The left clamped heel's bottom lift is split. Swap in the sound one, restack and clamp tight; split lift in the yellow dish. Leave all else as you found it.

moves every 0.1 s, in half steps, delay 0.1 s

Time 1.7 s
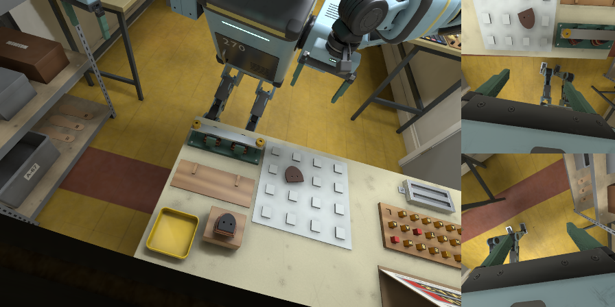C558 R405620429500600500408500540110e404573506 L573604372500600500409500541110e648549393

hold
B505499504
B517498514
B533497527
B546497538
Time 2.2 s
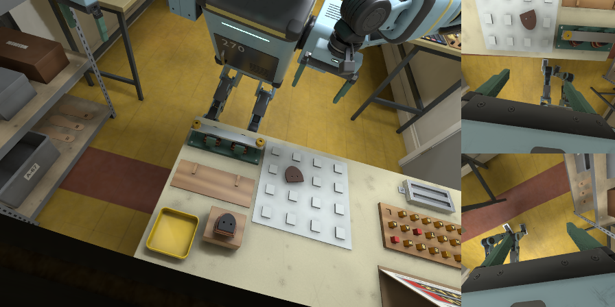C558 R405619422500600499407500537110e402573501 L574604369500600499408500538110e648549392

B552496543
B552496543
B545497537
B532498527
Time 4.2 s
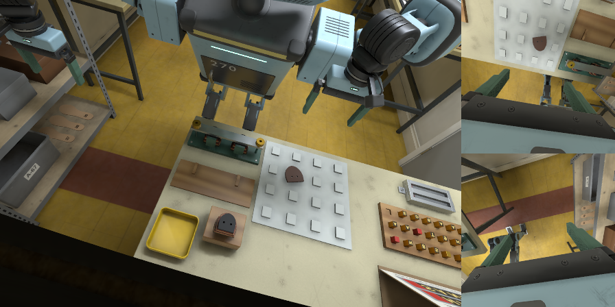C558 R403620374500600500402500522110e387573449 L579604349500600500403500523110e648549384

hold
hold
hold
hold
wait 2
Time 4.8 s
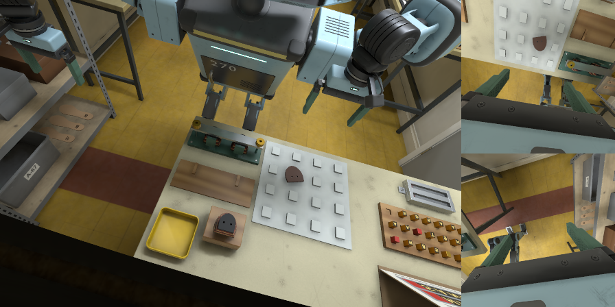C558 R403620374500600500402500522110e387573449 L579604349500600500403500523110e648549384

hold
L498500500500496504500
L494500502502492508500
L490502505505488512500
L486500505505482518500e511508509
L480498507507478522500e515510515
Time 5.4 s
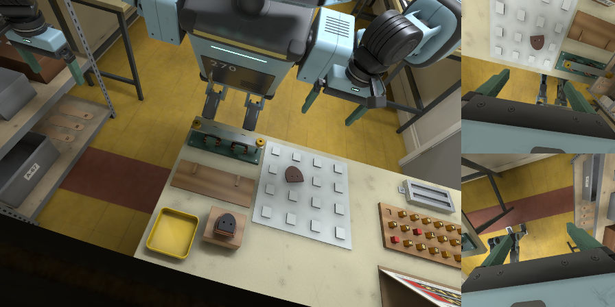C558 R403620374500600500402500522110e387573449 L577605349494600501402494518110e649551384

L476496507510472528500e519516515
L472494506514468533500e523524515
L468490506518464537500e525528515
L464484504520458541500e527534515
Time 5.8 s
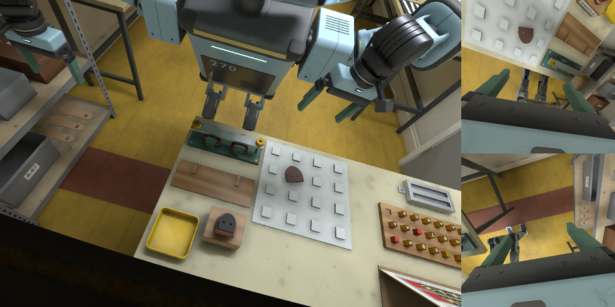C558 R403620374500600500402500522110e387573449 L572604351473596506404474496110e653554387

L460474500525454545500e529538514
L458464496531452548500e529542514
L459456490537450554500e529548514
L461448482545448558500e529550512
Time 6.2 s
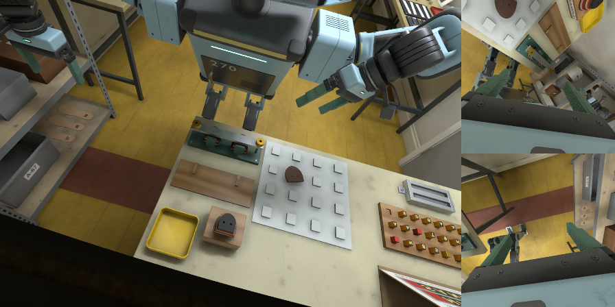C558 R403620374500600500402500522110e387573449 L564598351441580508425449458110e659562391

L467440476551448559500e529556508
L474432467559448561500e526564505
L482426459568450564500e524570501
L491426450574454568500e518570495
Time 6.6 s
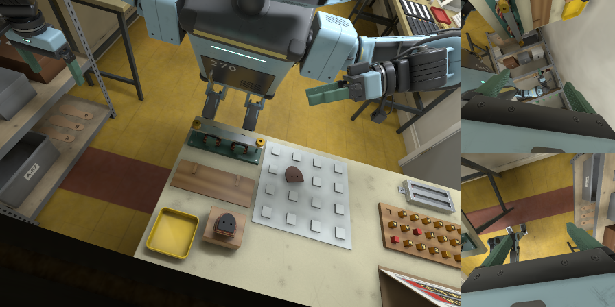C558 R403620374500600500402500522110e387573449 L557585346410544503474452416110e665574392

L501430442582460568500e515572489
L510440431590466569500
L516454423596472571500
L518470419600478569500
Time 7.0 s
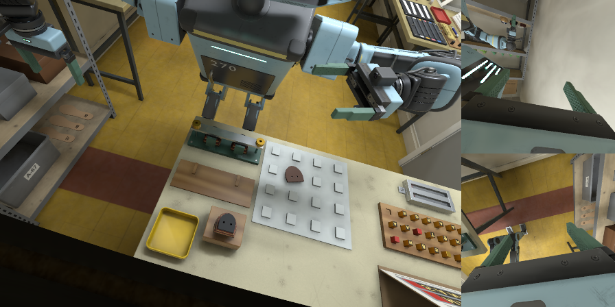C558 R403620374500600500402500522110e387573449 L557570333401497485515510402110e668589390

L513490417606484566500
L503514416610490564500
L490532422614496562500
L474554431615500558500
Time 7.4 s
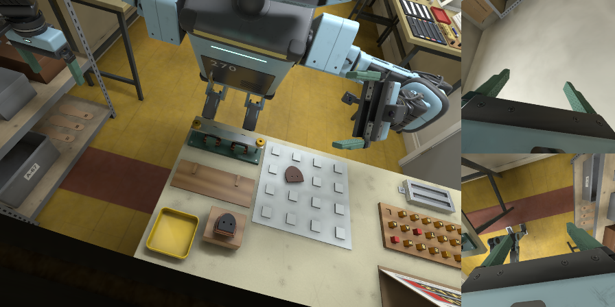C558 R403620374500600500402500522110e387573449 L560567315413472459500582443110e666605382

L457572444617502550500
L442584461617506544500
L433588484612506536500e459528440
L428590504610506528500e461512444
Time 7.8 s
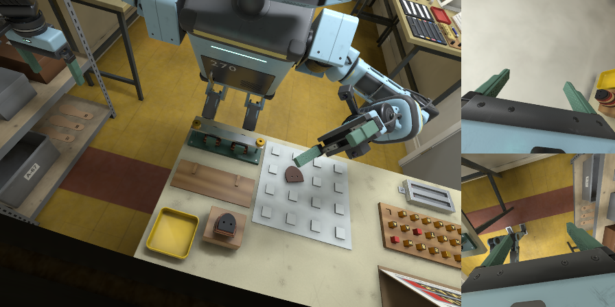C558 R403620374500600500402500522110e387573449 L551582303421485441463589527110e659615370

L429586522605504520500e457500444
L434580538599500511500e457494446
L441574549592498503500e459486450
L451570557588494497500e459478454
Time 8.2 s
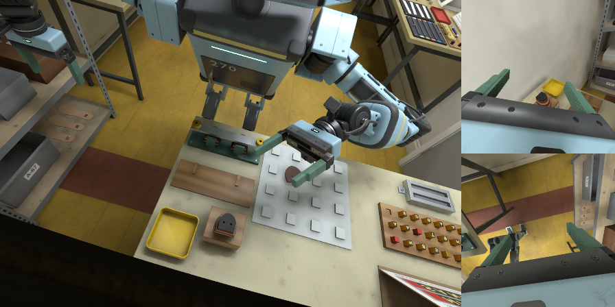C558 R403620374500600500402500522110e387573449 L535601306419520445454536581110e649616357

L462566564582490491500e462474458
L474560570575488486500e462470462
L486554571569486480500e460470464
L496548568561482475500e460464466
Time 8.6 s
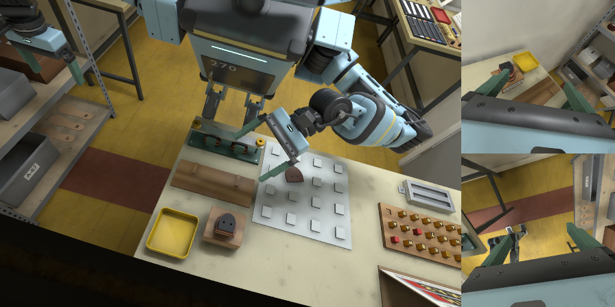C558 R403620374500600500402500522110e387573449 L526615320423553464449484585110e641611348

L506544566552480471500e466460472
L516538563546478469500e465462476
L523534559542478466500e467462478
L529528554534478466500e467462482
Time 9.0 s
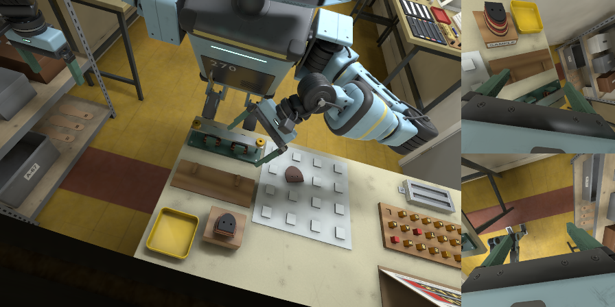C558 R403620374500600500402500522110e387573449 L527625335441579482432465565110e633603342

L533522548528478464500e471464484
L536518542522478465500e475462487
L536512536518478467500e477466489
L536508530514480469500e479470491
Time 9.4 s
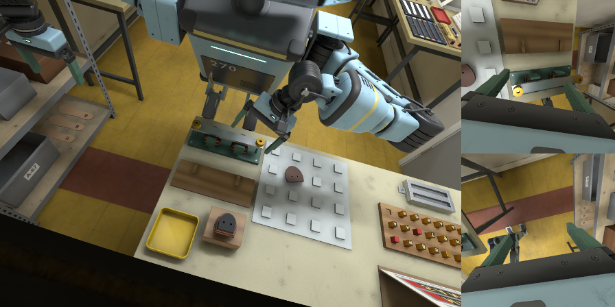C558 R403620374500600500402500522110e387573449 L534631346467594493415473544110e627595338

L534504526511484473500e480474493
L531502520507486476500e486476497
L529502516505486478500e484478497
L523500513503488482500e488480499
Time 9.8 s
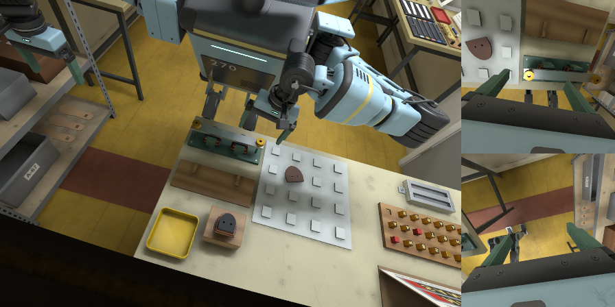C558 R403620374500600500402500522110e387573449 L541632352488599499405489530110e623589337

L517498511501492486500
L514498507501494490500
L508498504502496494500
hold
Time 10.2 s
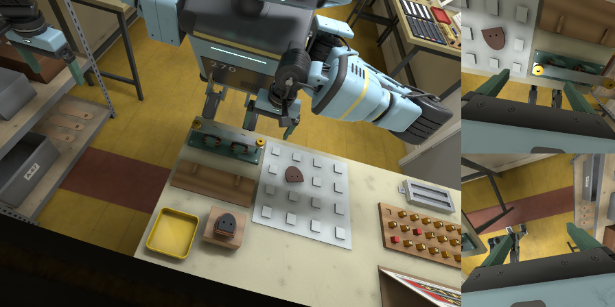C558 R403620374500600500402500522110e387574449 L545632354499600500403499523110e621585337

L500500500
hold
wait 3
R500502496498500500500
R500506492496498500500
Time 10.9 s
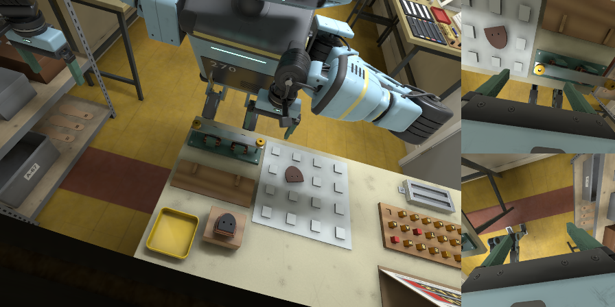C558 R403620374500600500402500522110e387574449 L546632354500600500403500523110e620585337

R499508488492496498500
R499510484488496499500e496508506
R499510478486496501500
R500512472484494501500
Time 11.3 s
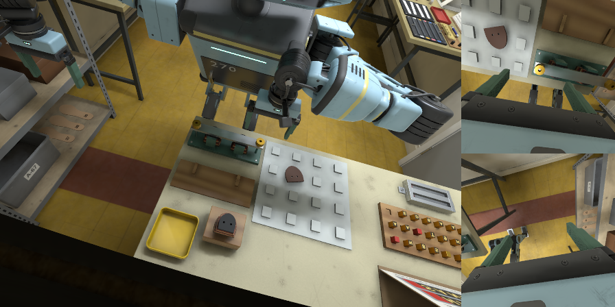C558 R403622371501600494402502520110e387575449 L546632354500600500403500523110e621585337

R502516468482494499500
R502514466478492499500e496518506
R502514462474490499500e496518508
R506512458472488500500
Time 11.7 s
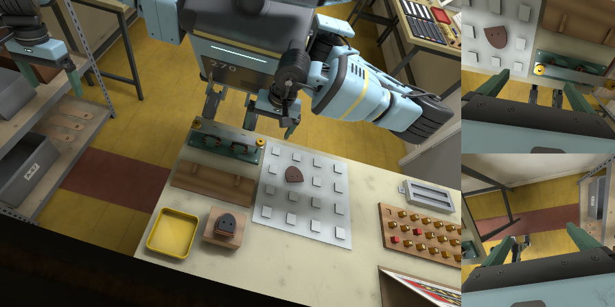C558 R403625364501598481401504515110e386578450 L546632354500600500403500523110e621585337

R507512454470488500500
R511510449468486500500e494528506
R513504447464484502500e496526504
R517498447462484502500e494534508
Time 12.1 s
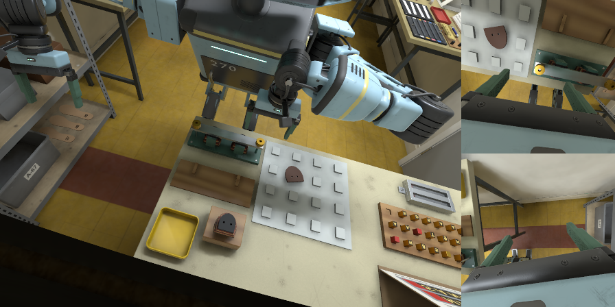C558 R405627354505591459400507504110e385584451 L546632354500600500403500523110e621585337

R523494447458482502500e494540508
R527488446456480502500e494544508
R531478446454478505500e494544506
R535472448450478505500e496548502
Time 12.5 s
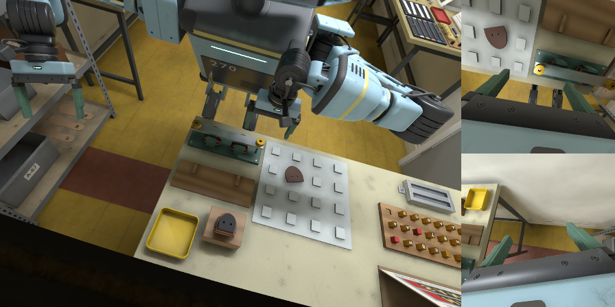C558 R410626342511575434401504488110e384591453 L546632354500600500403500523110e621585337

R539462454446476507500
R544452460443474511500e500550504
R548438463439474515500e500552498 Le500502498
R552426471433474520500e502558492
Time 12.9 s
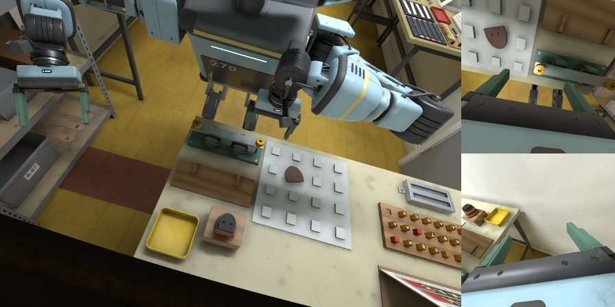C558 R418617332522545413405489471110e383601453 L546632354500600500403500523110e621585337

R561410479423472526500e503566488
R566406492420472533500e505566482
R570402506418476537500e506558472
R579406518416478541500
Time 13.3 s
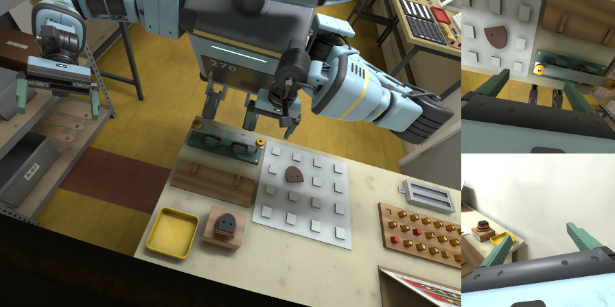C558 R431599328536499407417454468110e384614450 L546632354500600500403500523110e620585337

R590412531416478545500
R594420541416480545500
R603432552414482545500
R612446566414480545500
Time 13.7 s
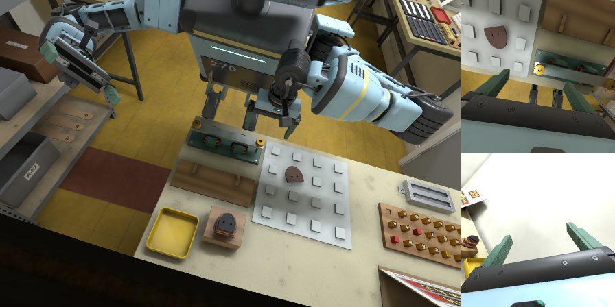C558 R450579335557460428442419499110e386624440 L546632354500600500403500523110e620585337

R618464578414478545500
R621482583412478545500e514504429
R617500588412476545500
R611518590414474543500
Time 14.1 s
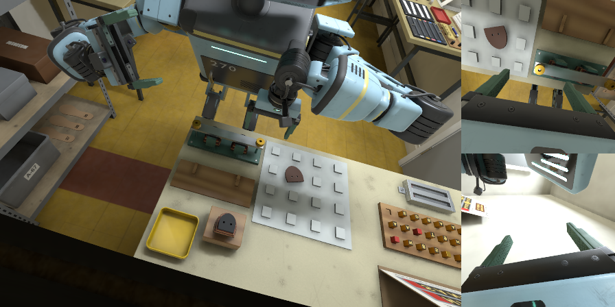C558 R475571351581449471467419549110e389629425 L546632354500600500403500523110e620585337

R605538590414472543500e520486423
R593556587414470543500e522478425
R578570578418468541500e522468429
R566580568420466540500e524462431
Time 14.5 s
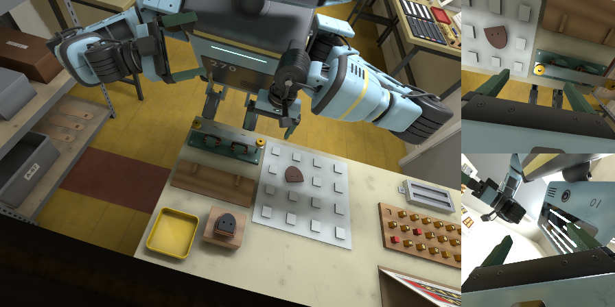C558 R498578371595474516473456586110e394626408 L546632354500600500403500523110e620585337

R551588557422466542500e526458434
R536594542426466542500e527454440
R522596529428464540500e529450444
R507592516434464540500e527448450
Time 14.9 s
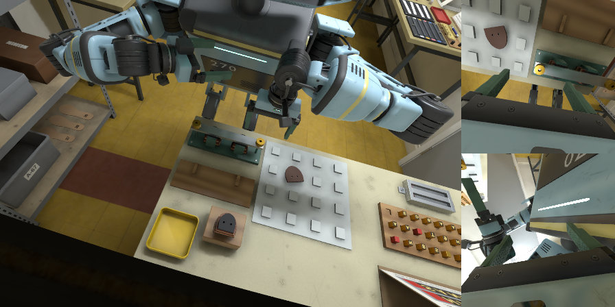C558 R509598383588522543456500590110e399618394 L546632354500600500403500523110e620585337

R496586502438464541500e529446452
R487578491444466539500e528448460
R481568481448468539500e526448466
R474558473450470539500e526448470
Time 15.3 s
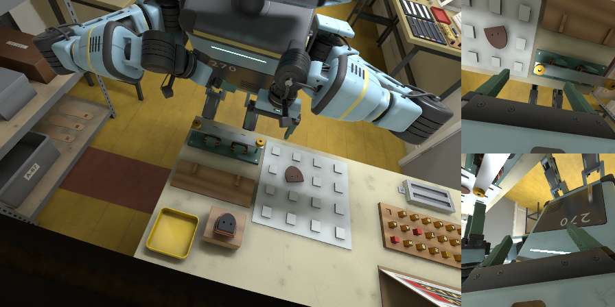C558 R509617384563565543431522569110e405607384 L546632354500600500403500523110e620585337

R472548469456472536500e527450474
R470538468462474534500e527456478
R470528466464478532500e527456482
R472520465468480530500e525462485
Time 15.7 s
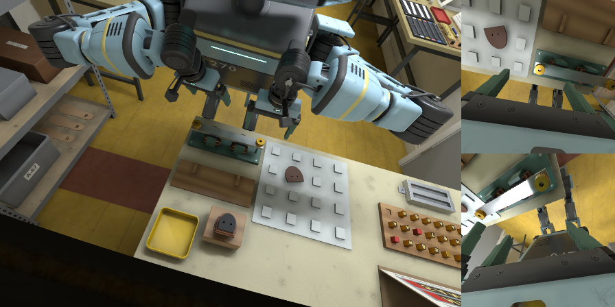C558 R503628378533590527412519544110e411596378 L546632354500600500403500523110e620585337

R474516467473482528500e521468487
R476510469477486525500e518466491
R479506475481490521500
R483500479485490517500
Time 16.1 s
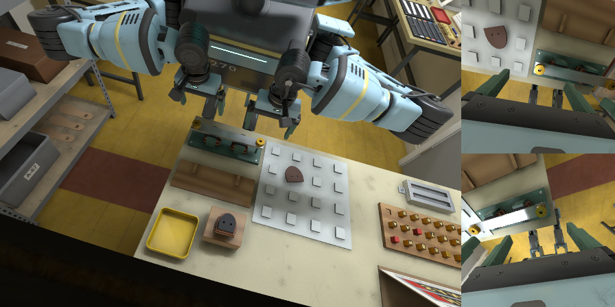C558 R497632370511599509405508529110e416589376 L546632354500600500403500523110e620585337

R487500485489492513500
R491500488492496508500
R496500494496498504500
hold
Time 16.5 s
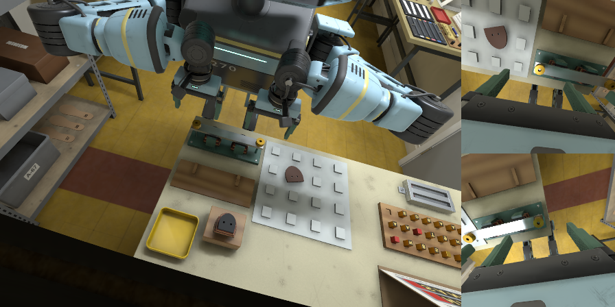C558 R494632367501600501403500523110e418586375 L546632354500600500403500523110e620585337

hold
R500510502500546500460 L500510500500548500460
R500520502500590500460e498490504 L498520500500596500460
R500524500500606500460e496484506 L496522500502614500460
